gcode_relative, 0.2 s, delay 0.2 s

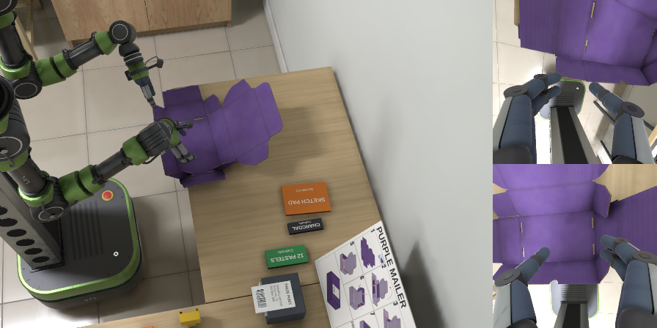R 497 -80 904, 43 4 -90, 4 -100 -3, 75, tips 0 -47 146, 12 46 147, -12 46 147. L 418 137 885, 17 -26 -95, 8 -96 28, 42, tips 0 30 146, 12 -29 147, -12 -29 147. Base. Camera 432 -985 2434, 13 46 -88, 97 -24 2

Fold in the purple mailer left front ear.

T1 G91 G1 X7.4 Y18.6 Z-12.8 A-1.4 B1.0 C-0.2 S75.8
T2 G91 G1 X-12.9 Y3.4 Z-13.5 A0.0 B0.0 C0.4 S25.3
T2 M100 (thumb) 0.0 -3.5 0.0
T2 M100 (index) 0.0 2.9 0.0
T2 M100 (middle) 0.0 3.5 0.0
